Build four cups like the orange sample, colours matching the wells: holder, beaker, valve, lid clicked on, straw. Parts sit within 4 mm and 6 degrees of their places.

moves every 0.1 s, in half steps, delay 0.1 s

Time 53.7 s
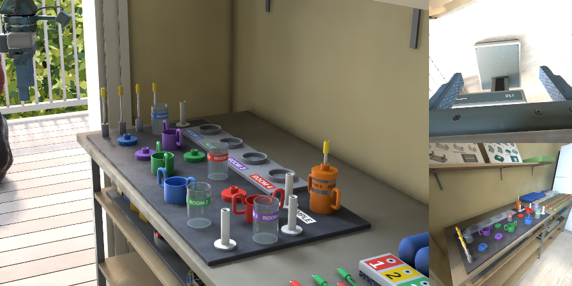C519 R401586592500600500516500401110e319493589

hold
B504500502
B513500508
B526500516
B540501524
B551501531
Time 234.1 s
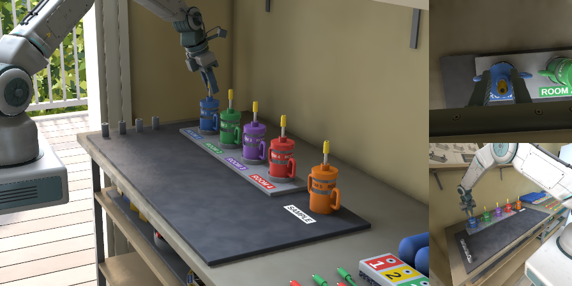C519 R497622741532594515543500410026e425530672

R500442500
R499438498
R484442491500500500514
R460448480
R432460468500500500522
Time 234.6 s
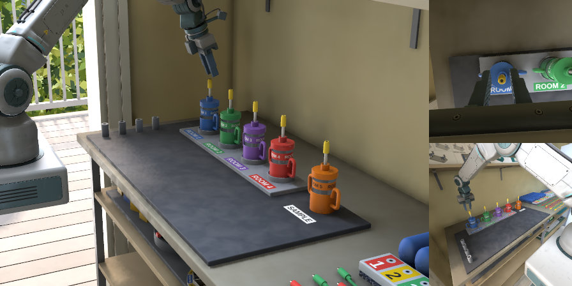C519 R497609741532594515543500410037e423525669

R417472458
R409484454
R409492454
R419498460
R432502466
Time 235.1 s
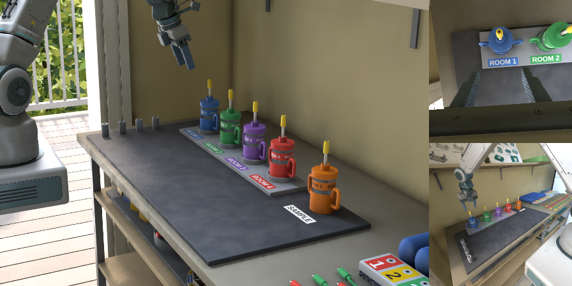C519 R474602730532593515543500410059e406508657

R449502475
R467502484
R482500491
R492502496
hold
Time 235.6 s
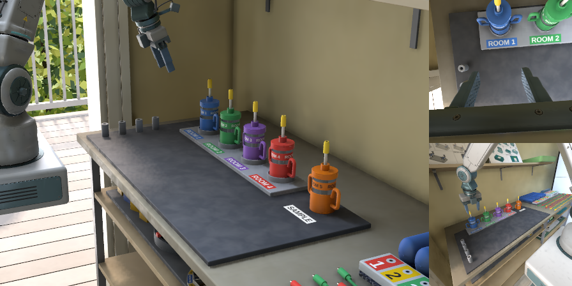C519 R464603725532594515543500410059e401505653

hold
hold
hold
hold
hold
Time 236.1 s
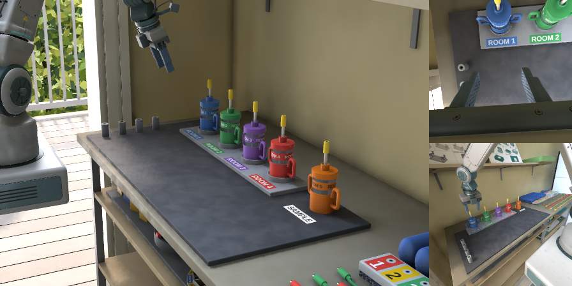C519 R464603725532594515543500410059e401505653

hold
hold
hold
hold
hold
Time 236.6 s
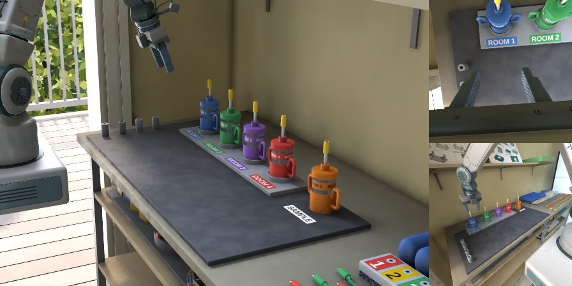C519 R464603725532594515543500410059e401505653

done
